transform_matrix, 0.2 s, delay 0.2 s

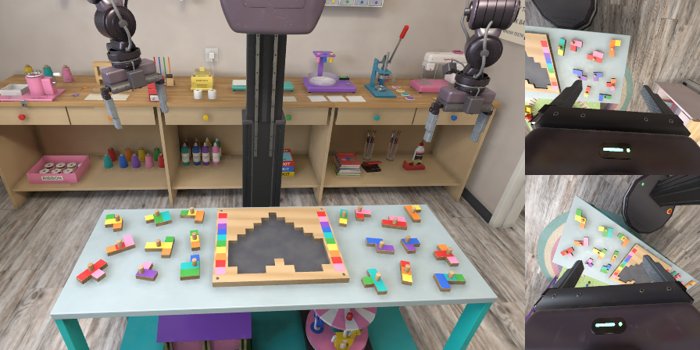R 332 -328 320, 0 11 -99, -61 78 9, 110. L 383 434 288, 0 0 -100, 0 100 0, 110. Base. Camera 1133 -96 651, -84 7 -53, 6 100 3
right matrix: -0.790 -0.613 -0.004 0.332 -0.610 0.785 0.107 -0.328 -0.062 0.087 -0.994 0.320; gripper: 0.110
left matrix: -1.000 0.000 -0.003 0.383 0.000 1.000 0.000 0.434 0.003 0.000 -1.000 0.288; gripper: 0.110
base: 0.000 0.000 0.000

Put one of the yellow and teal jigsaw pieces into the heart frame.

right matrix: -0.703 -0.711 -0.008 0.333 -0.711 0.701 0.055 -0.326 -0.033 0.044 -0.998 0.322
left matrix: -1.000 0.000 -0.002 0.383 0.000 1.000 -0.001 0.434 0.002 -0.001 -1.000 0.288
